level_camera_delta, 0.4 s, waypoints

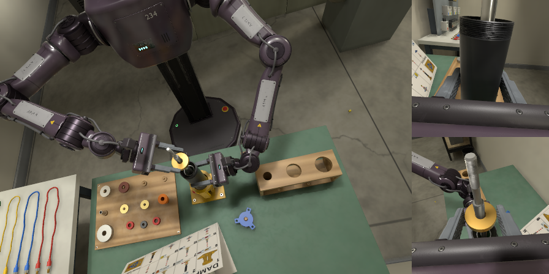R -222 638 221, 84 53 -8, -10 0 -99, 52. L -220 815 219, -98 10 -16, -16 0 99, 60. Base. Camera 1745, -19 89 40, 98 21 0

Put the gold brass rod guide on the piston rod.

R499566500500500500490 L500500500500499500490 B500500500
